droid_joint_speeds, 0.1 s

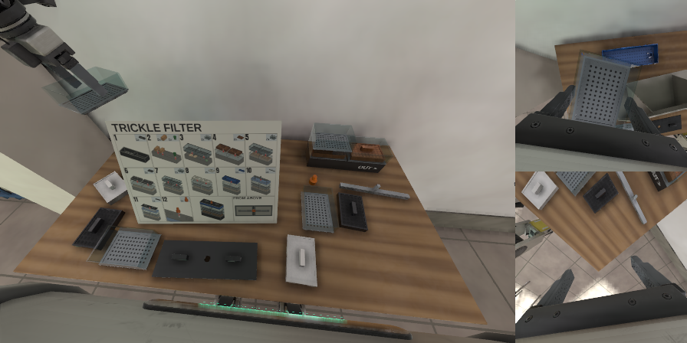R joints 75 102 -55 130 -75 103 -29, 259 -390 283, 0 0 -100, 86 -51 0, 103. L joints 74 62 -42 73 -105 106 -15, 504 465 309, 24 -9 -97, -34 -94 0, 89. Torso joints 427. Base. Head 5 52. Camera 115 7 513, 61 5 -79, 9 -100 0

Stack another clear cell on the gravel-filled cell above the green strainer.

[0.00, 0.01, 0.00, 0.00, 0.00, 0.00, 0.00, 0.06, 0.11, -0.01, 0.02, 0.07, 0.02, 0.14, 0.09, 0.28, 0.000, 0.000, 0.000, 0.00, 0.00, 0.00]
